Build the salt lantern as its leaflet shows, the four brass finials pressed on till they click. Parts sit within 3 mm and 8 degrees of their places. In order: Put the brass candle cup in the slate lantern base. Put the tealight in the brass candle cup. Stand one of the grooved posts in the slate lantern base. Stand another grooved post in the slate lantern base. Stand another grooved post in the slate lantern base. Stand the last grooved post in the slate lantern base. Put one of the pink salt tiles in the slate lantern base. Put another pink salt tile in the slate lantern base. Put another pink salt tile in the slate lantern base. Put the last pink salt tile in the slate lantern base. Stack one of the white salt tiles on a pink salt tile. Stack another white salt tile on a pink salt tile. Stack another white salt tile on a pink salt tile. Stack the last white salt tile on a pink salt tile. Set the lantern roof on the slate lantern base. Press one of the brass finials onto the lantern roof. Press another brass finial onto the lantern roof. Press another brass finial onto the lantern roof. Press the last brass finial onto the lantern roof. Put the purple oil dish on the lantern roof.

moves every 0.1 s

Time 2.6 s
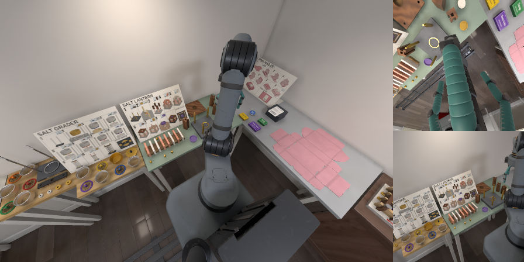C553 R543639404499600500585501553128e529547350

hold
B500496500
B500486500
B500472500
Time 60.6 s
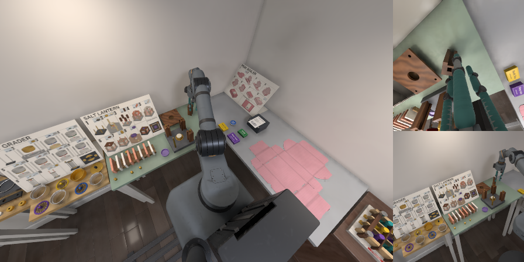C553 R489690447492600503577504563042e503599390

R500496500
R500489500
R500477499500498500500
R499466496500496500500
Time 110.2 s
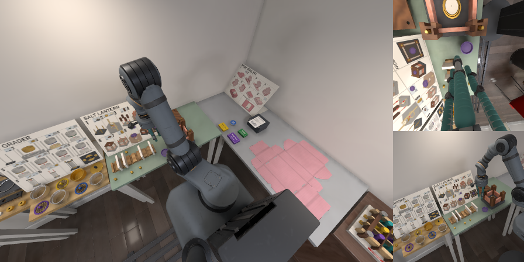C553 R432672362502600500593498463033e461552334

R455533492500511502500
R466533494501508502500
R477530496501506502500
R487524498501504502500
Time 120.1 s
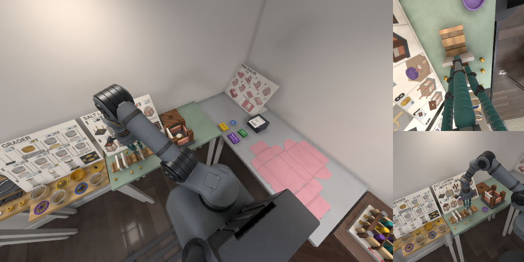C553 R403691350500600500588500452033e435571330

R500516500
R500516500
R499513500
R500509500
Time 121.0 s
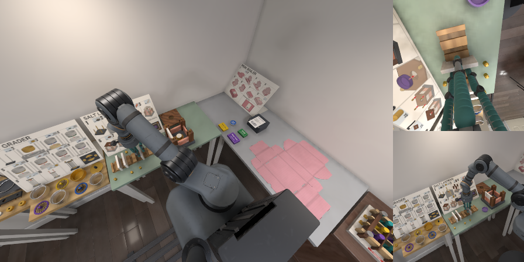C553 R403699350499600500588501452033e432576331

hold
hold
hold
hold
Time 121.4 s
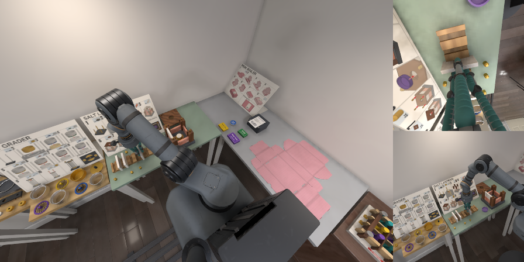C553 R403699350499600500588501452021e432576332

hold
hold
hold
hold
hold
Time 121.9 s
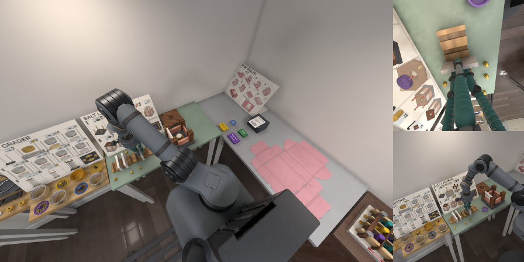C553 R403699350499600500588501452020e432576331

R500494499
R500487500
R501479500
R504473502
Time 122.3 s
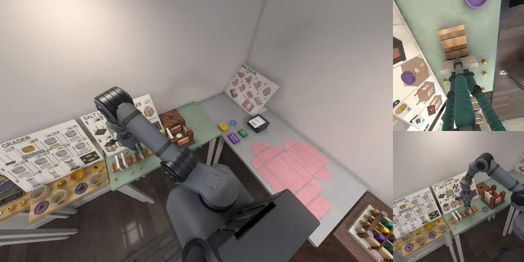C553 R403694350499600500588501452020e434572330

R513465506
R523458512
R535457518
R543459521
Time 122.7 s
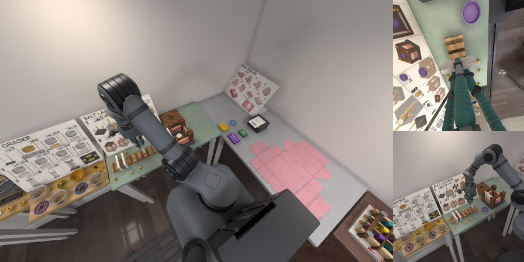C553 R412677355498600501588502452020e446560330

R547464523
R549468525
R551471526
R552473527
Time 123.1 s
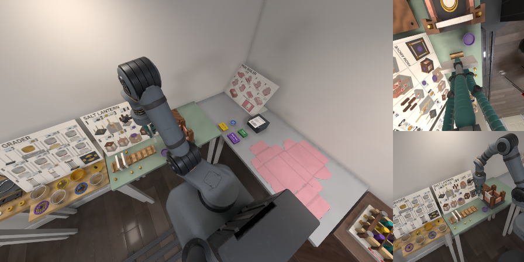C553 R432663365498600500588502452020e463550331

R554476527
R555480527499500498500
R555484527
R553488528
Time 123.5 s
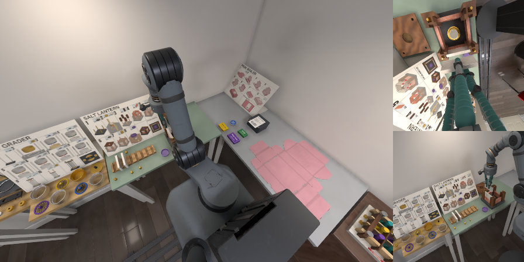C553 R455654377499600500588501452020e479546335

R550493526
R545500523
R537508519
R528514514
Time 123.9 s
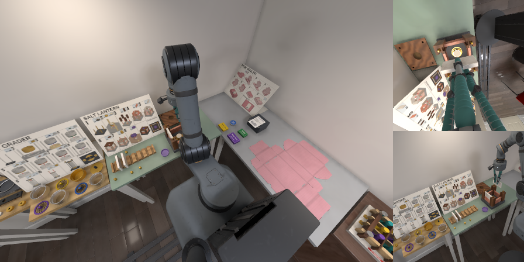C553 R474653387499600499588500452020e489546341

R517517508
R508518504
R503514501
R500508500
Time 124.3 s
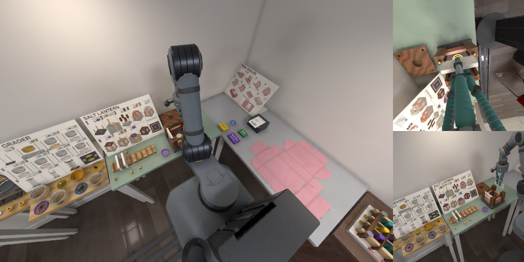C553 R479661390500600499588500452020e490548347

R499503500
hold
hold
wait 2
R500503500
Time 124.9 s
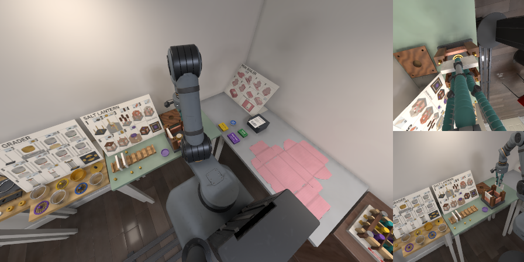C553 R478662390500600500588500452020e490549347

R499507501
R499510501
R499512501501500500500
R500512500
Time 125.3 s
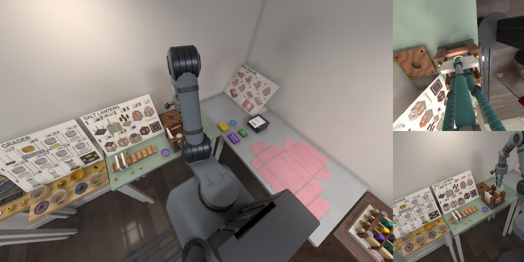C553 R478666390500600500588500452020e489550349

R500512500
R500514500
R500517500
R500519500
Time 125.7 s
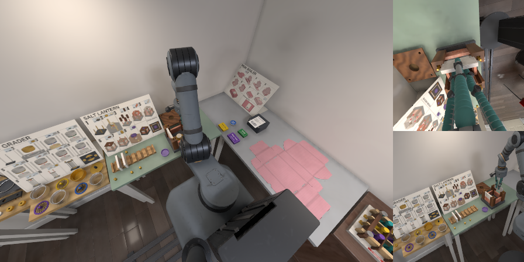C553 R478672390500600500588500452020e488553353

R500519500
R500516500
R500512500
R500507500
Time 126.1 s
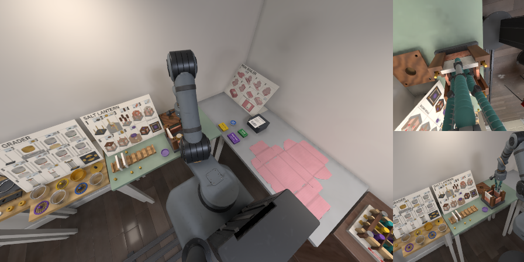C553 R478679390500600500588500452020e487557358

R500504500
hold
hold
R500502500500500500510
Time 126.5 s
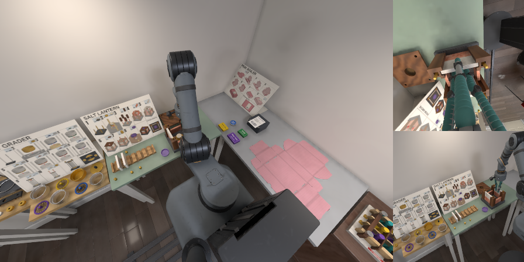C553 R478680391500600500588500452020e486557358

hold
hold
hold
R500496500
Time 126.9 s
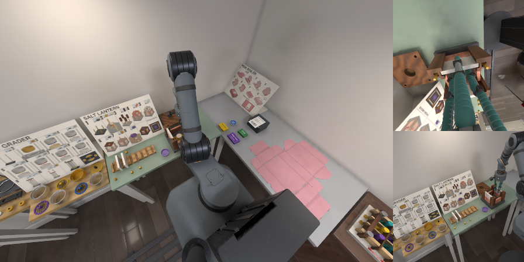C553 R478681390500600500588500452030e486557358

R500490500
R498484499
R494479496
R483480491
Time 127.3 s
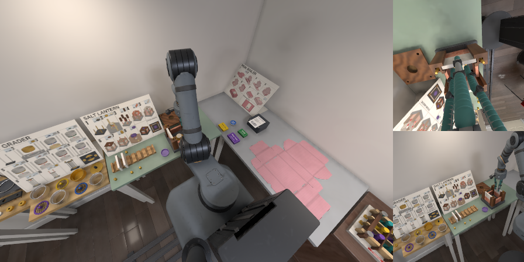C553 R477674390499600501588501452030e487554354

R470486484
R457492477499500499503
R447496472
R442498470500500500500
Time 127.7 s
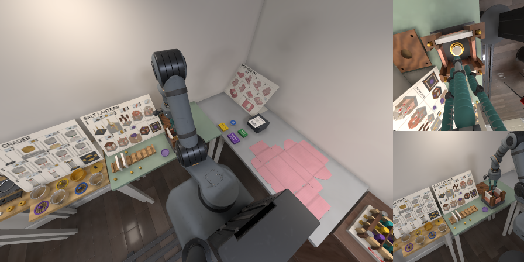C553 R460670381500600500588500452033e477552345

R442500469
R442501469
R442502470
R442504470
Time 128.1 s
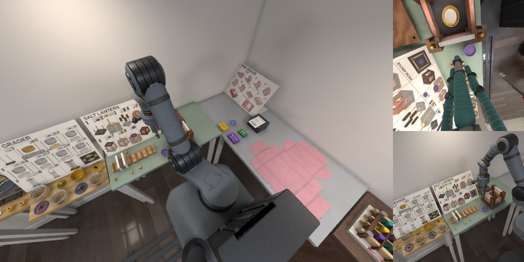C553 R436670367501600500587500451033e461553336

R442506470
R442507469
R443508469
R443510470
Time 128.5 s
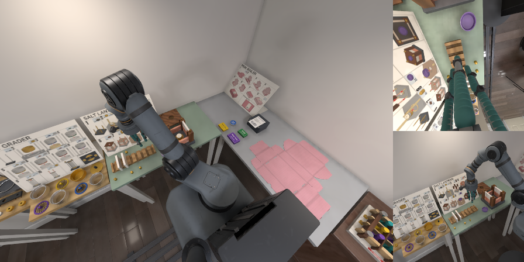C553 R411673353501600500587499451033e445559328

R443513470
R446516472
R452519475500500502500
R461520480
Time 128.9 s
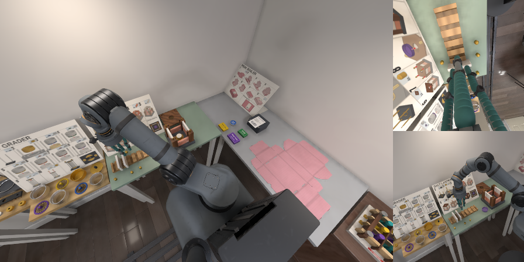C553 R389680341501600500587499452033e430570320

R472521486
R482519492
R492515498
R497509501
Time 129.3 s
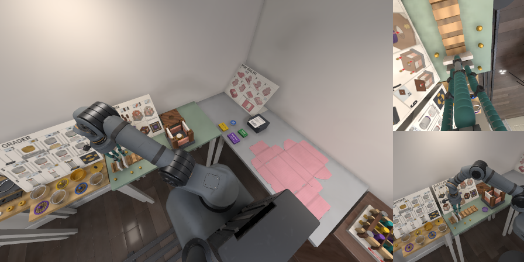C553 R380688336501600500587499452033e424579318

R500503501
hold
hold
hold
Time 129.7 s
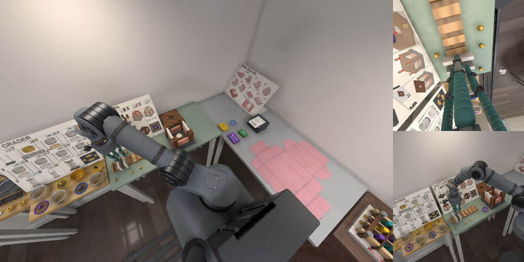C553 R380689336500600500587500452033e424579318

hold
R501504500
R501508500
R501514499
R500517500
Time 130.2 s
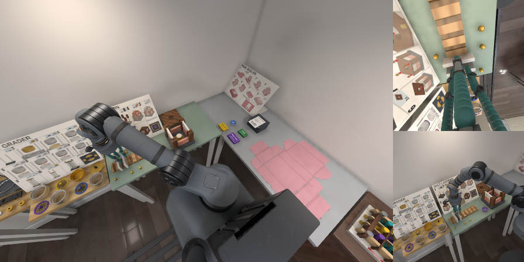C553 R380692336500600500587500451033e423580319

R500517500
R500514500
R500509500500500501500
R500506500
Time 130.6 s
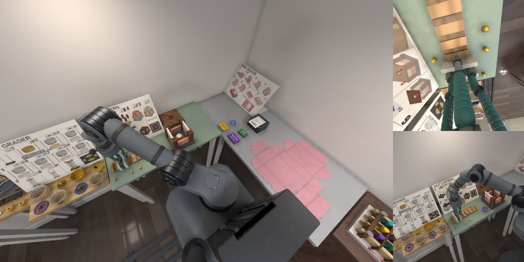C553 R381698336500600500587500452033e421584319

hold
hold
R500499500500500500478
hold
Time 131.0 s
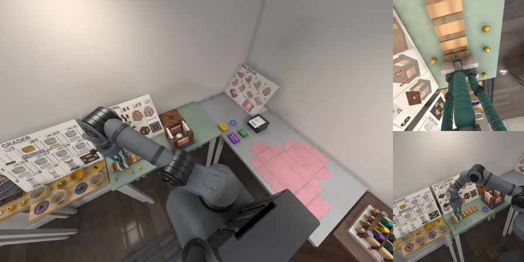C553 R381699336499600500587501451032e421585319

hold
hold
hold
hold
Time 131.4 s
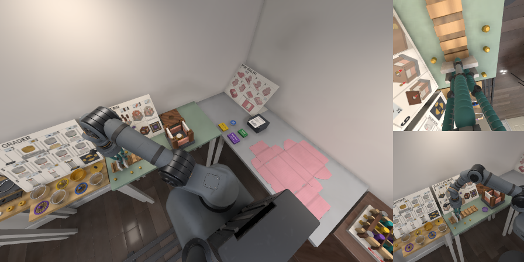C553 R380699336499600500587501452020e421585319

hold
hold
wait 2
R500495500
R500488500500499500500
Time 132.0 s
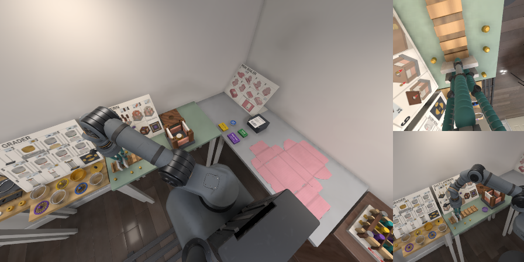C553 R381698336499600500587501451020e422584319

R502480500500498500500
R506474501500496500500
R518469506500492499500
R531465511500487499500
